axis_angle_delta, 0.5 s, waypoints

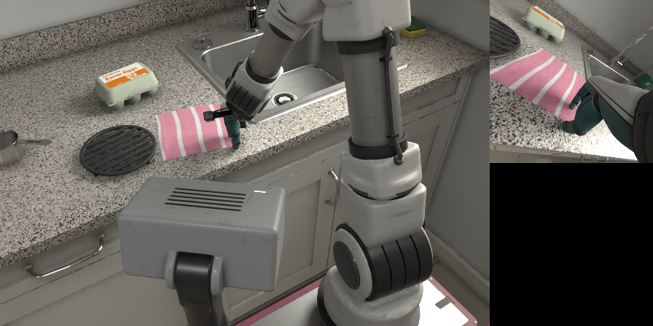R 759 -99 929, 3 0 -100, 96 -26 3, 17, tips 15 24 124, 15 68 125, 6 43 74, -10 40 66. Camera -6 271 1625, 65 -34 -68, -49 -87 -4

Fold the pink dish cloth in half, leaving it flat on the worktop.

position: 0.8 -0.2 -0.1; rotation: -0.75 -0.66 0.01 0.4; gripper: 0.0; thumb: 0.1 1.6 -0.3; index: 0.1 -1.3 -0.4; middle: 0.0 0.0 -0.6; ring: 0.0 0.0 -0.6
